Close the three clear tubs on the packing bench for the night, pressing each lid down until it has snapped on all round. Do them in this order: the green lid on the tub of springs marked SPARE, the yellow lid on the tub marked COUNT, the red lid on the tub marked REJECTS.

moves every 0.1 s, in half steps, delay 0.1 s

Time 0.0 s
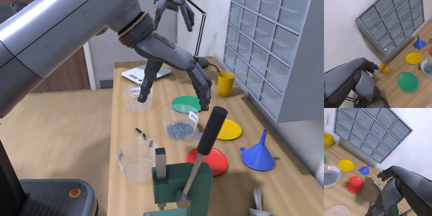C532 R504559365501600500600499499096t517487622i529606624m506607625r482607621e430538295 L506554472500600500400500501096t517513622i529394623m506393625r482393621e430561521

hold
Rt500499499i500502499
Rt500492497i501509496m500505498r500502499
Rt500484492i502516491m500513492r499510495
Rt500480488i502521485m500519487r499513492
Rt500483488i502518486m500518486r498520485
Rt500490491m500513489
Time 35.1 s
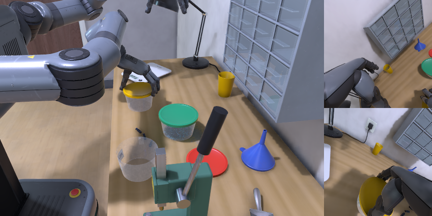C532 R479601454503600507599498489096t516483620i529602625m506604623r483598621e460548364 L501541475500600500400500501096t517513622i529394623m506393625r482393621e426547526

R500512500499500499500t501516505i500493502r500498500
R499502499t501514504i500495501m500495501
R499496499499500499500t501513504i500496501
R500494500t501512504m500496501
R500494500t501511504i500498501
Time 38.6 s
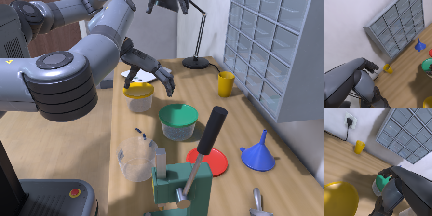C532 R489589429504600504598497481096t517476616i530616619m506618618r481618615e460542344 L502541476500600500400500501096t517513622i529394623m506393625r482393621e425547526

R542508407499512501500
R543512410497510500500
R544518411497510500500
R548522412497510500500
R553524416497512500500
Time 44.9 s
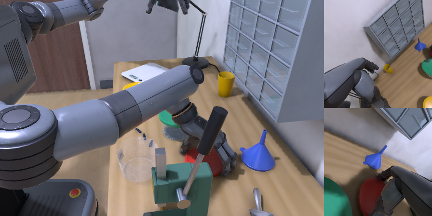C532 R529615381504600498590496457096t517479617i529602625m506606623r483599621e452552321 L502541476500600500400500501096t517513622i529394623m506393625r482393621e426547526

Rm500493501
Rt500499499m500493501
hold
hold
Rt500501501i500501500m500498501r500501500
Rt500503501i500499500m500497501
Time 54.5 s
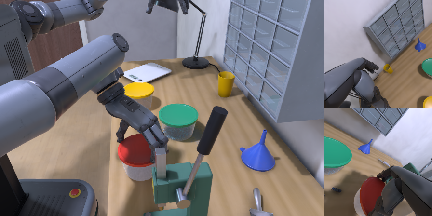C532 R486599375503600493590494456096t517485620i529603624m506605623r483595621e440541303 L502541476500600500400500501096t517513622i529394623m506393625r482393621e426547526

R500506500t499505501i500496501m500494501
Rt500501500i500498500m500498500
Rt500498499i500501500m500499500r500501500
R500502500501500499500t500498499m500501500r500502500
Rt500498499i500502500m500501500r500503500
R500502500500500500500t500497498i500502499m500502500r500504500
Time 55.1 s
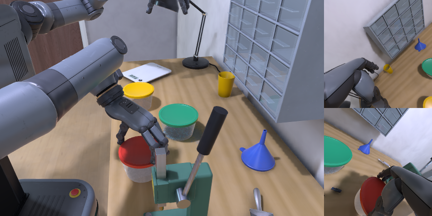C532 R486600375505600492590492456096t516483619i529605624m506607623r483595621e440541304 L502541476500600500400500501096t517513622i529394623m506393625r482393621e425547526

Rt500493497i501508495m500507497r499508500
Rt500491496i502514492m500510494r498517497
Ri501513493m500511494r498521493
Rt501496498i501511493m500506496r499514494
Rt500497499i501507495r499507495
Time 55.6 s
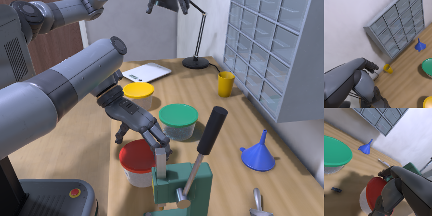C532 R486600375505600492590492456096t516477617i530613620m506617618r481612618e440541304 L502541476500600500400500501096t517513622i529394623m506393625r482393621e426547526

Ri501506496
Ri501504496
hold
hold
Ri500499500r500500501
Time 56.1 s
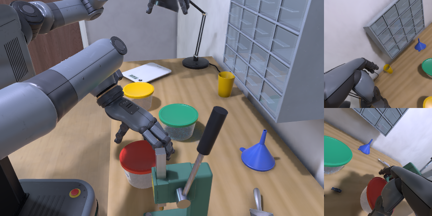C532 R486600375505600492590492456096t517475616i530619617m506619617r481619613e440541304 L502541476500600500400500501096t517513622i529394623m506393625r482393621e426547526

R499496499
R499486499
R499472501
R493450505503500500500
R489432506504500501500
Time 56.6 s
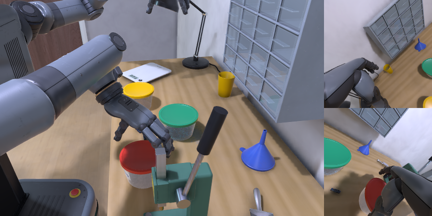C532 R486597375505600492590492456096t517475616i530618617m506619617r481619614e440540303 L502541476500600500400500501096t517513622i529394623m506393625r482393621e426547526

R483426507506500502500
R482432508507498504500
R488450505506498502500
R492466503503500503500
R496484502501500501500
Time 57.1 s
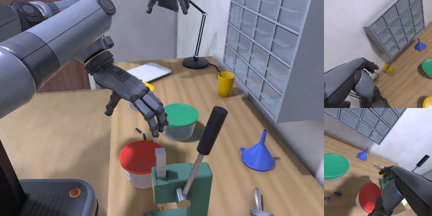C532 R482580377504600498590496457096t517475616i530618617m506619617r481619614e437533302 L502541476500600500400500501096t517513622i529394623m506393625r482393621e426547526

hold
hold
hold
hold
hold
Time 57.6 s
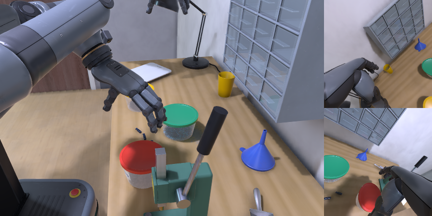C532 R482578377503600498590497457096t517475616i530618617m506619617r481619614e437532302 L502541476500600500400500501096t517513622i529394623m506393625r482393621e426547526

hold
hold
hold
hold
hold
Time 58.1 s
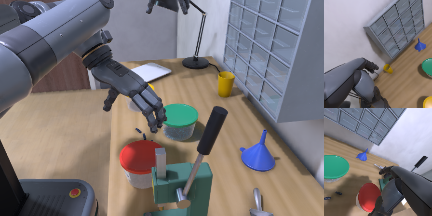C532 R482578377503600498590497457096t517475616i530618617m506619617r481619614e437532302 L502541476500600500400500501096t517513622i529394623m506393625r482393621e426547526

done
